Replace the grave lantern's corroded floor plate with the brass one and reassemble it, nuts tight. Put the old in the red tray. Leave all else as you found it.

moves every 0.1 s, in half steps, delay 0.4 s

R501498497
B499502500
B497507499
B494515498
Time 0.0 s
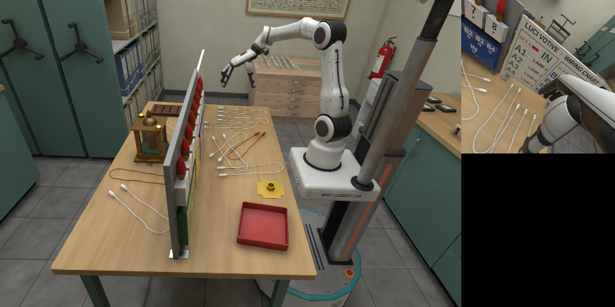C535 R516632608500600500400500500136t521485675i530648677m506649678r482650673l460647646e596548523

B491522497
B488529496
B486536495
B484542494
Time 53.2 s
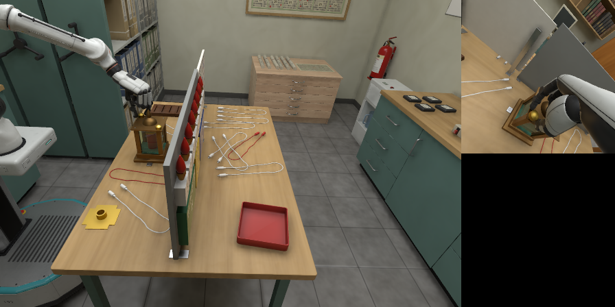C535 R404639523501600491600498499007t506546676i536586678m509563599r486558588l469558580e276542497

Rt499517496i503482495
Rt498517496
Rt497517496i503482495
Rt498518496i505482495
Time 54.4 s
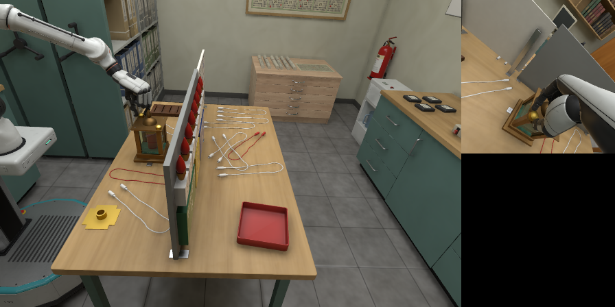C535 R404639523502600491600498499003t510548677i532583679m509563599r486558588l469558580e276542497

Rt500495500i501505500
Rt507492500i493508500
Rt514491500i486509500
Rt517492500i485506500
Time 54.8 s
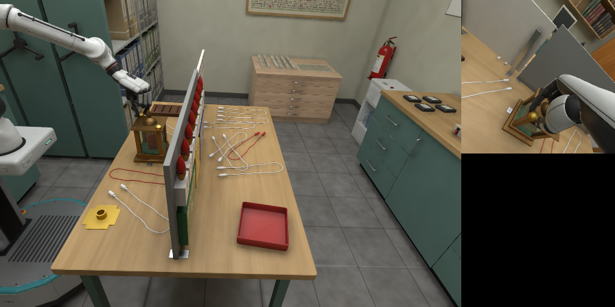C535 R404639523502600491600498499000t503552676i538580678m509563599r486558588l469558580e276542497

Rt512499499i490500499
Rt506509498i496491498
Rt503517496i501483496
Rt502518496i502482496
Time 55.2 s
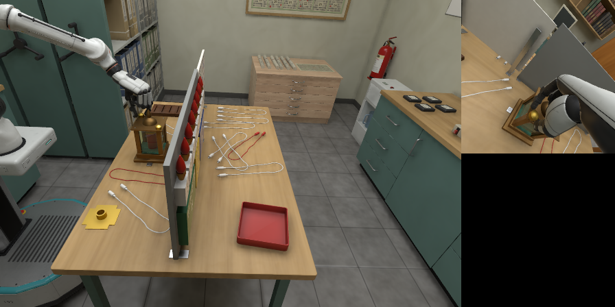C535 R404639523502600491600498499010t509544677i533588678m509563599r486558588l469558580e276542497

Rt498517496i503482495
Rt497517496
Rt496518495i504482494
Rt498519495i505482494
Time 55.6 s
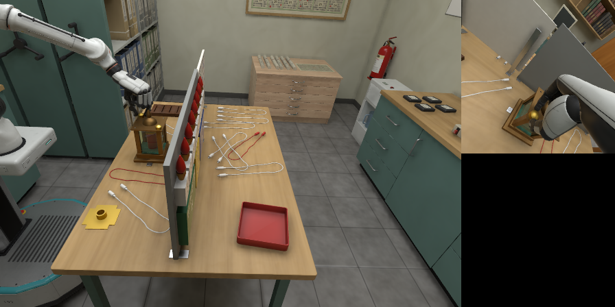C535 R404639523502600491600498499010t521544676i523587678m509563599r486558588l469558580e276542497

Rt498520496i505481494
Rt500521496i504481494
Rt501521497i502481495
Rt503521497i500481495
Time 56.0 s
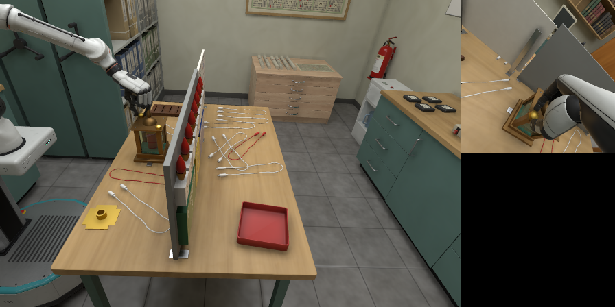C535 R404639523502600491600498499008t517545676i524586678m509563599r486558588l469558580e276542497

Ri498482494
Rt496501500i504500500
Rt495498500i504503500
Rt497496500i502505500
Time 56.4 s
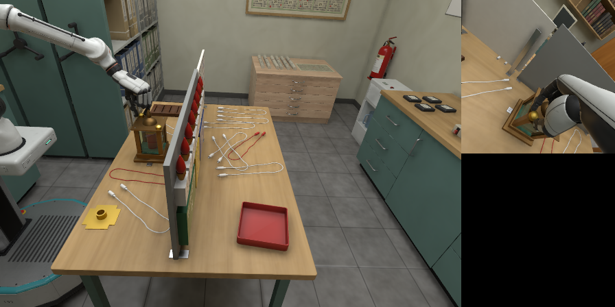C535 R404639523502600491600498499002t509549677i534582678m509563599r486558588l469558580e276542497

Rt503493500i496507500
Rt512491500i489509500
Rt517491500i485508500
Rt514496500i487503500
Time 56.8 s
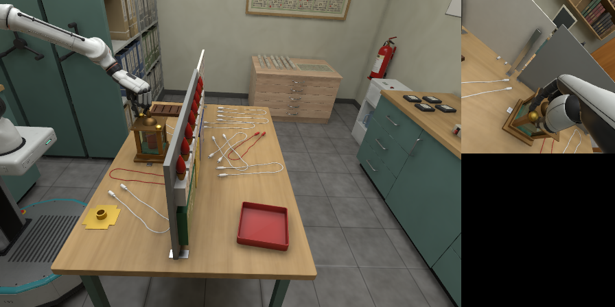C535 R404639523502600491600498499000t503551677i539580678m509563599r486558588l469558580e276542497

Rt508504499i493495499
Rt504514497i499486497
Rt502519495i502481495
Rt498517496i503482495
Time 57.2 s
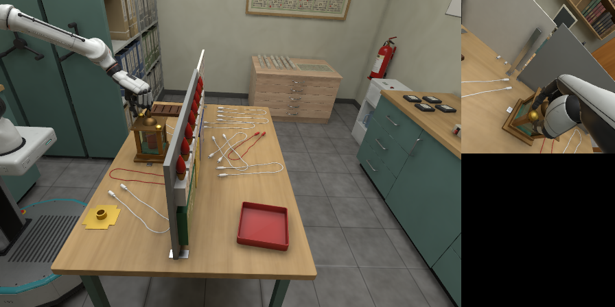C535 R404639523502600491600498499013t513542677i529590678m509563599r486558588l469558580e276542497

Rt498517496
Rt497518495i504482494
Rt498519495i505482494
Rt498520495i506481494
